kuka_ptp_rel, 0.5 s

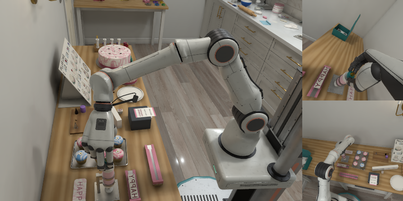R joints 1 29 88 18 79 -126, 635 126 1008, -1 0 -100, 9 100 0, 23, tips 21 45 176, 34 89 178, 9 90 178, -14 61 80, -31 59 72. Torso joints 541. Base. Camera 579 708 1734, -11 -79 -60, -99 8 8

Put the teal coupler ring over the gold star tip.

PTP_REL {A1 -3.25, A2 -13.11, A3 19.13, A4 14.38, A5 -36.53, A6 41.15}
GRIP(7.9)
